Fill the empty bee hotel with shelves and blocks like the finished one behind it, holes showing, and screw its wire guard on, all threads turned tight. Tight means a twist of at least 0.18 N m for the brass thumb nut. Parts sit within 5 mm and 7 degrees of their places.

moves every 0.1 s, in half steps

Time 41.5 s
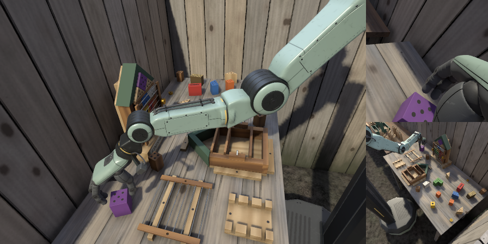C537 R433640349500600500402500481069t519512649i531600650m508600650r487548579e546572373

R500522500
R500516500
R500508500
hold
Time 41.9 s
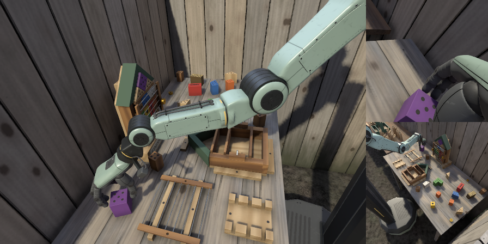C537 R432643349500600500402500481069t519512649i531600650m508600650r487548579e545571373

hold
Rt500502500i500498500m500498500
Rt500505500i500495500m500495500
Rm500495500
Rt500504500i500495500m500495500
Rt500504500i500495500m500495500
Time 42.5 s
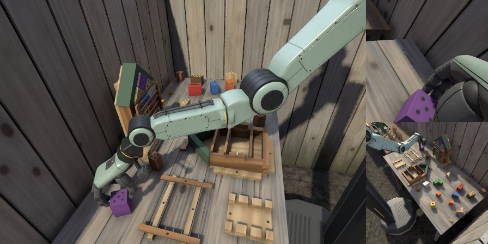C537 R433643349500600500402500481059t520517649i531595650m508595650r487548579e545571373

Rt500504500i500495500m500495500
Rt500504500i500495500m500494500
Rt500499500i500495500m500498500
Rt500508499m500496499r500500499
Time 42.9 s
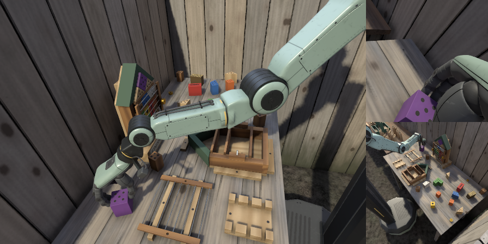C537 R432643349500600500402500481053t519518649i531590650m508590650r487548579e545571373

Rt501519497i499493499m500493498r500500497
Rt502528494i499490498m500489496r500500496
Rt502526495
Rt502527494i499486497m500486496r500500497
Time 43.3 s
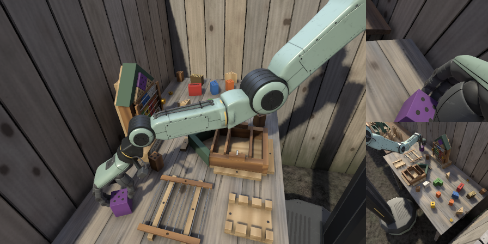C537 R433643349500600500402500481050t519521648i531590650m508590650r487548576e545571373

Rr500500497
Rr500500497
R500496500r500501497
R502482501r500501497
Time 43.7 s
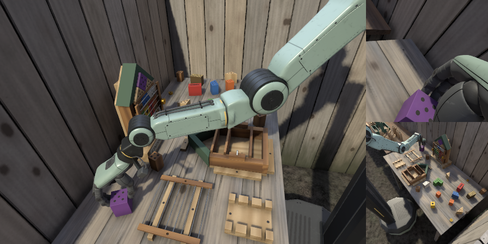C537 R433643349500600500402500481049t519521648i531589650m509590650r487549572e545571373

R505466504
R518454516r500501497
R534448531500496500500
R551452543498494499500
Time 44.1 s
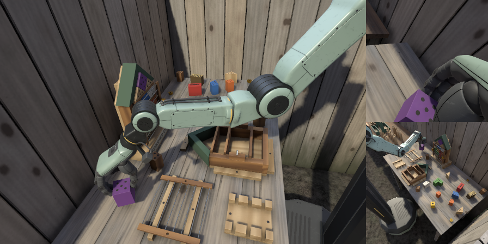C537 R438632353499600500402499480049t519521648i531589650m509590650r487550568e551577375

R562460554498492499500t503527495r500502499
R571468563501492498500
R580474570501490498500
R590478577500490497500
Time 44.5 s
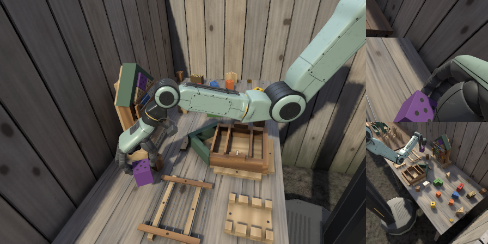C537 R454626368499600500404499473049t520521649i531589650m509589650r487552568e564587382

R593484582500490497500
R593486582501488498500
R593490582501488498500
R593492582500488497500
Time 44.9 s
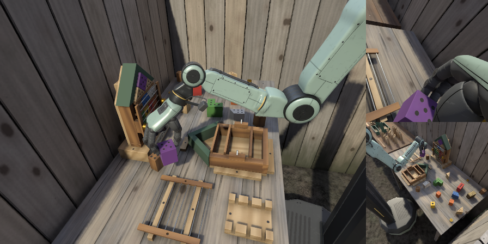C537 R472623383498600500406498466049t520521649i531589650m509589650r487552568e580594389

R593494582500488497500
R595494583500490497500
R595496583501490496500
R591498578502488497500
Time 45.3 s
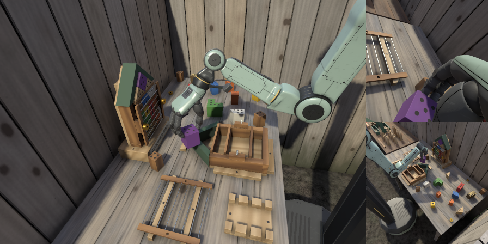C537 R495621404499600499409499458049t520521649i531589650m509589650r487552568e593598393

R579500569501490498500
R563504557500492497500
R541510538
R522514521501498498500
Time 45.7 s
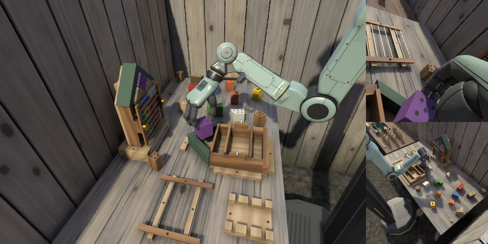C537 R506622414499600499411499454049t520521649i531589650m509589650r487552568e600600394

R508510509
hold
hold
R500500500
R500502500
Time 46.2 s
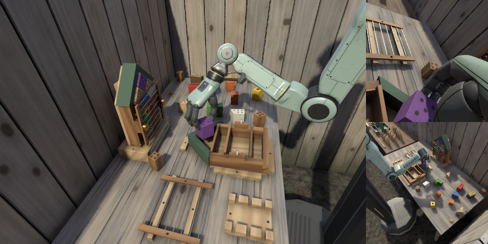C537 R507623415499600500412499453049t520521649i531589650m509589650r487552568e600600394

R497504500
R497506500
R500504500
R504504498
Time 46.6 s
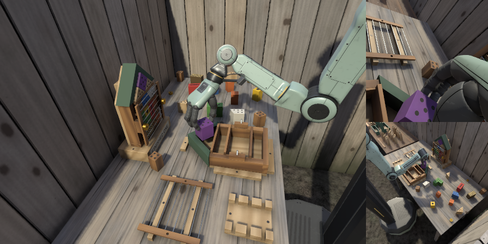C537 R507624415500600500412499453049t520521649i531589650m509589650r487552568e600600394

R504504498
R503504500
R501504498
R500508500
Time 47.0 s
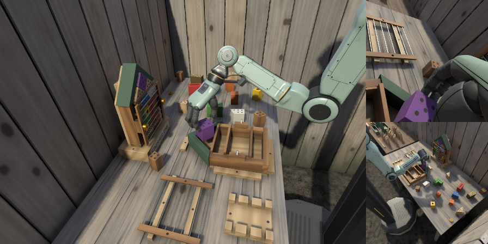C537 R507625415499600500412499453049t520521649i531589650m509589650r487552568e601600393

R500510500
R502510501
R502506501
R500504500
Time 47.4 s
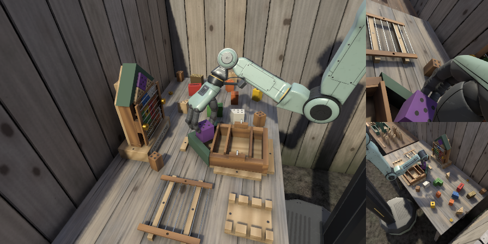C537 R507628415499600500412499453049t520521649i531589650m509589650r487552568e602600393

hold
hold
R501510498
R501522498
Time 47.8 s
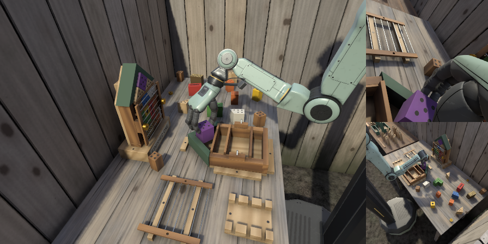C537 R507629415499600500412499453049t520521649i531589650m509589650r487552568e602600393

R500532497
R500538497
R498532499
R500522500t502521496i499490498m499490498
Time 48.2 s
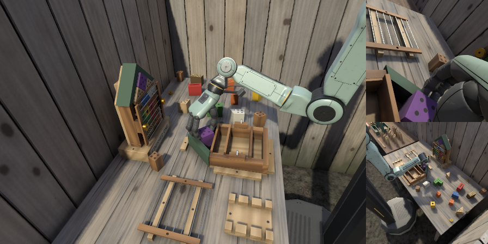C537 R507636414500600500412499453049t520521649i531589650m509589650r487552568e604600392

R501510498t501507499i500497499m500497499
Rt500499500i500501500m500501500
R500500500
Rt500499500i500501500
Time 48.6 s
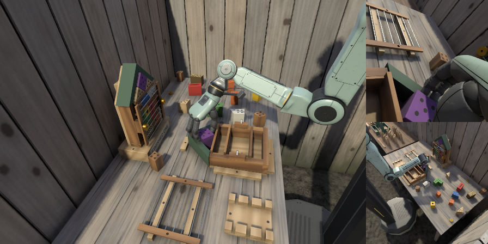C537 R507638414499600500412499453053t520519649i532591650m509591650r487552568e604600392

Rm500501500
Rt500498500i500503500m500503500
Rt500495500i500506500m500507500r500499503
Rt500496500m500508500r500499506
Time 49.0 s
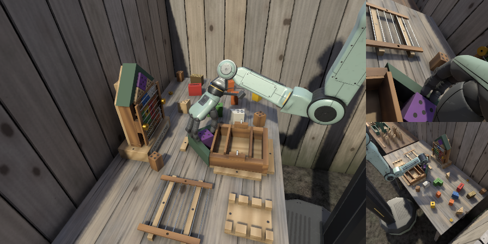C537 R507638414499600500412499453061t520515649i532595650m509595650r487551569e604600392

Rt500498500i499503500m499507500r500499506
Rr500499507
Rt500501500m500499500r500498505
Rr500498505
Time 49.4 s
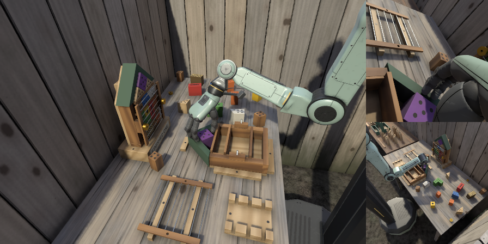C537 R507638414499600500412499453064t520515649i531597650m508599650r487549577e604600392

Rm500497500
hold
R500498500
R500486500
R500470497
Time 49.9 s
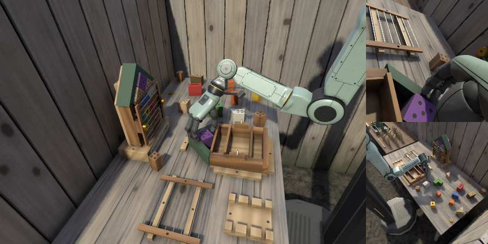C537 R507636414499600500412499453063t520515649i531597650m508597650r487548579e604600392

R500462487500496500500
R502464471498492499500
R502476444498488499500
R502488424501484498500
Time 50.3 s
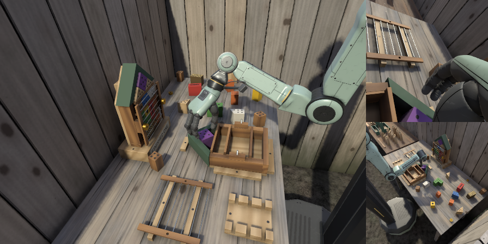C537 R507629410500600499413499450063t520515649i531597650m508597650r487548579e603600391

R502498417501482498500
R502500424500482500500
R502504444497488500500
R501506466497492500500
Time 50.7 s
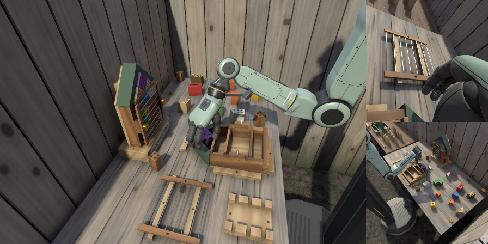C537 R508629392500600500421500439063t520515649i531597650m508597650r487548579e605601388

R500504483
hold
hold
hold
R500496500
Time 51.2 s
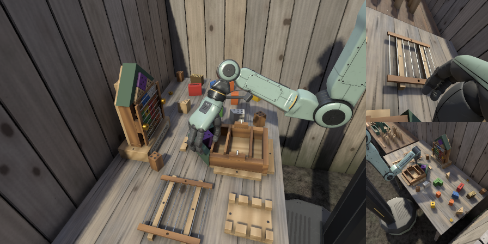C537 R508630389500600500422500437063t520515649i531597650m508597650r487548579e606601388

R500482500e499482502
R500466500e500464500
R500454500e497456500
R500450500e496458502
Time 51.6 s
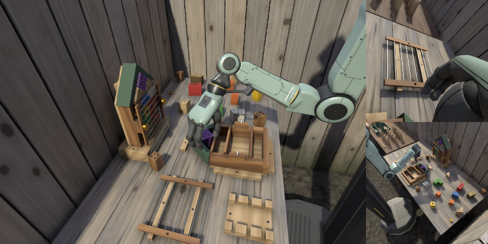C537 R508623389500600500422500437063t520515649i531597650m508597650r487548579e605595388

R500452500e496458502
R500458500e499458502
R500466500e501460498
R500480500e504468498
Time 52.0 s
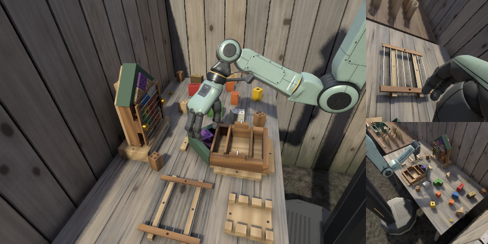C537 R508613389500600500422500437063t520515649i531597650m508597650r487548579e605586388

hold
hold
hold
hold
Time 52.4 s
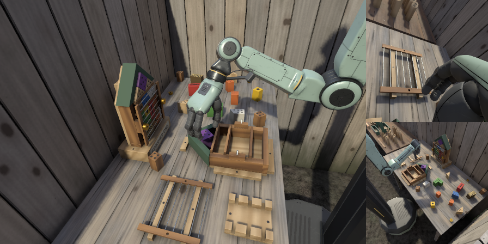C537 R508613389500600500422500437063t520515649i531597650m508597650r487548579e606584388

hold
B500500498
B500500494
B500500487
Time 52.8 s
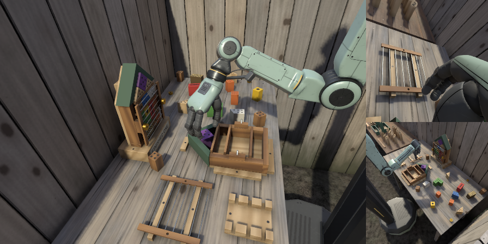C537 R508612391500600500421500438063t520515649i531597650m508597650r487548579e606584388

B500500480
B500500474
R500500503 B500500469
B500500464
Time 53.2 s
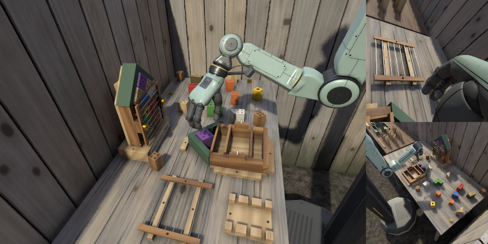C537 R510612402500600500417500445063t520515649i531597650m508597650r487548579e607584390

B500500458
B500500453
B500500449
R502500501 B500500445
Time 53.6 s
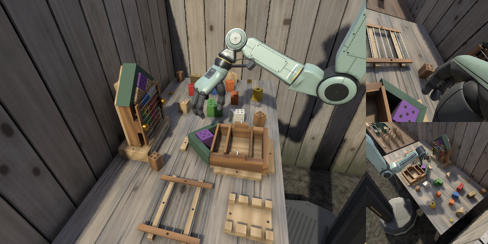C537 R515613420500600499409500458063t520515649i531597650m508597650r487548579e609584394

B500500441
B500500438
B500500435
B500500434
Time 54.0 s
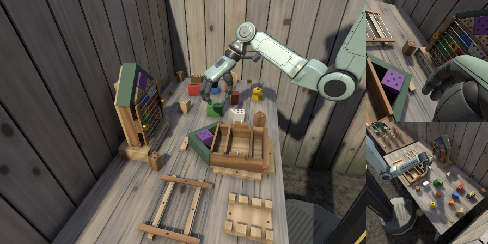C537 R524613439500600499404500474063t520515649i531597650m508597650r487548579e613584399

B500500432
B500500432
B500500431
B500500432
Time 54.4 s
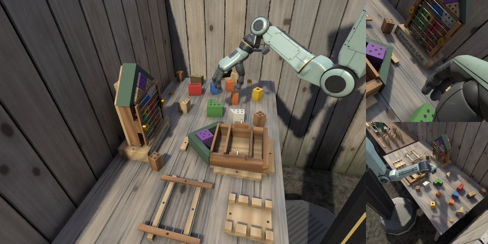C537 R540613461500600499400500494063t520515649i531597650m508597650r487548579e618584403

B500500433
B500500435
B500500437
B500500439
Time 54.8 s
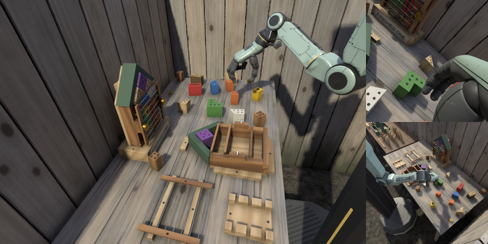C537 R562613480500600499401500517063t520515649i531597650m508597650r487548579e624584406

B500500443
B500500447
B500500451
B500500455
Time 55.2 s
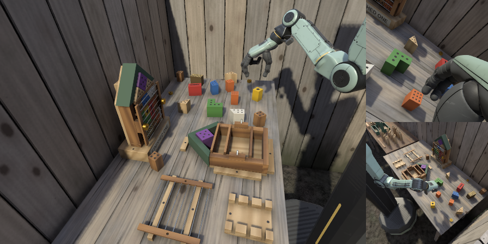C537 R580613491500600500405500532063t520515649i531597650m508597650r487548579e629584407

B500500460
B500500466
R498500499 B500500472
B500500478
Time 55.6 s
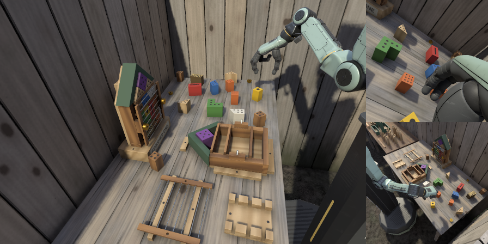C537 R591613495499600500409500542063t520515649i531597650m508597650r487548579e633584407

B500500483
R497500500 B500500490
hold
B505500500
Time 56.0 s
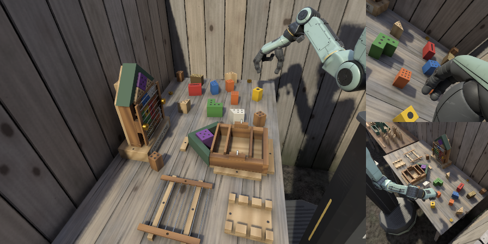C537 R594613497500600500410500544063t520515649i531597650m508597650r487548579e634584407

B514500502
B525500505
B535500507
B543500508
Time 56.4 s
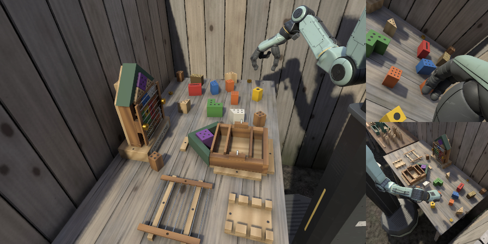C537 R593612508500600500410500543063t520515649i531597650m508597650r487548579e634584417

B549500508
R500500500 B554501509
B557501510
B558501509
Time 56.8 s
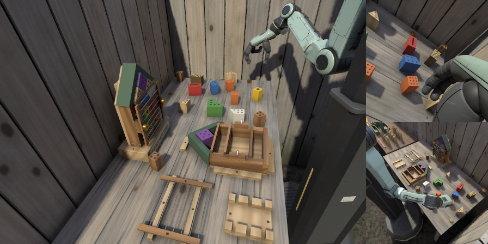C537 R589612528500600500409500540063t520515649i531597650m508597650r487548579e633584440

B558500508
B556500508
B551501509
B545501509
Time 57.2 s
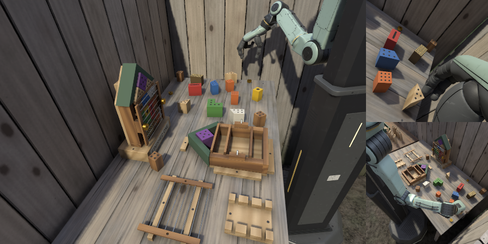C537 R585613554500600499407500537063t520515649i531597650m508597650r487548579e631584465

B538500505
B529500503
B519500503
B510500502
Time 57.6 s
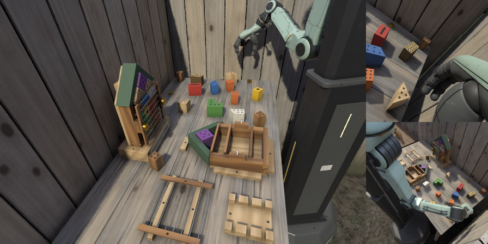C537 R583613565500600499407500537063t520515649i531597650m508597650r487548579e630584478

hold
hold
hold
hold
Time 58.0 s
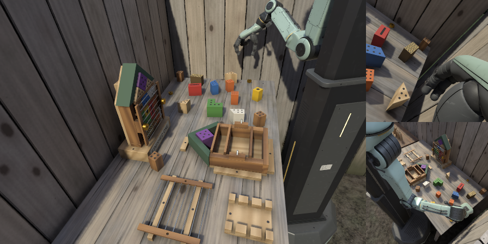C537 R583612564500600500407500537063t520515649i531597650m508597650r487548579e630584479

hold
R486502495500492500500t500502500i500498500m500498500
R470504487503484500500t500506500i500495500m500494500
R450508477504472498500t500505500m500495500
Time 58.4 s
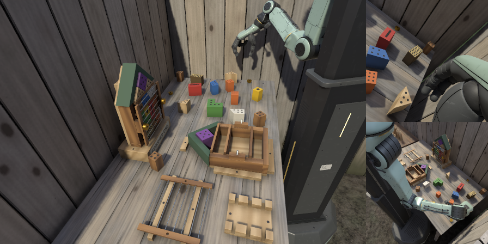C537 R579613563500600501404500528056t520518649i531594650m508593650r487548579e629584479

R433512470506462499500t500504500i500495500m500495500
R417514463507454500500t500504500i500495500m500495500
R409516457507448500500t500504500
R407516451509444502500t500504500i500497500
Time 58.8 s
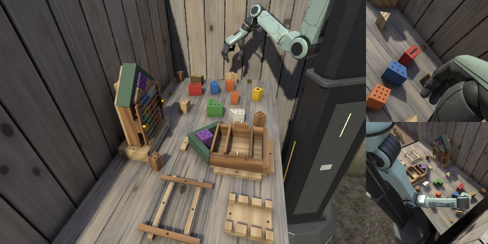C537 R563616555500600506400500497047t520522649i531589650m508588650r487548579e626583482

R409516447508444503500t500505499i500498500m500498500
R412514447508446503500t499501500i500499500m500499500
R413516443506446505500t500504499i500498500m500498500
R416516442506444505500t500499500i500500501m500501500
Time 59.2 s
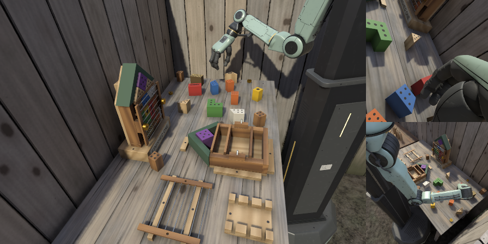C537 R541620541495599511412501452041t520527648i531586650m508586650r487548579e619582486

R417516441507444508500i500501500m500501500
R418516439507444508500i500501500
R422516437505444506500
R425516434504444508500
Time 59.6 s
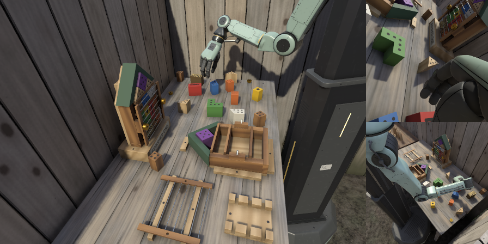C537 R523624528485598512440501420043t520525648i531587650m508587650r487548579e609579490

R427516431503446510500
R428518429501446508500
R428518429501444508500
R431518429500444510500
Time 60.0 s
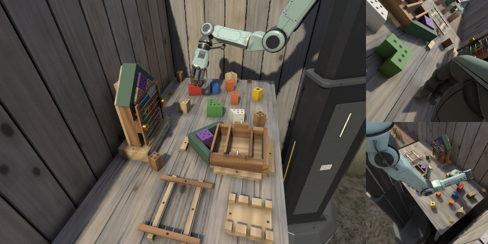C537 R507628511475597505479500402043t520525648i531587650m508587650r487548579e596575492

R433518425500446510500
R436518422500446510500
R439518422500446510500
R447520431498454509500
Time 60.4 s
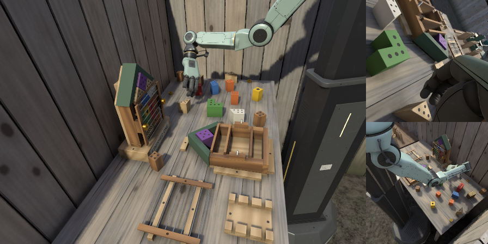C537 R494632496469595495515500401043t520525648i531587650m508587650r487548579e580566492

R457520443498462506500
R473518462498474503500
R486516479499486502500
R496510492
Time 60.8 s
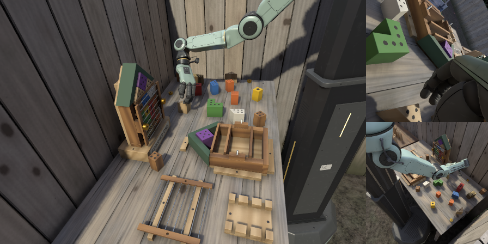C537 R487637486469594487536500407043t520525648i531587650m508587650r487548579e567557491

hold
hold
hold
R501504506
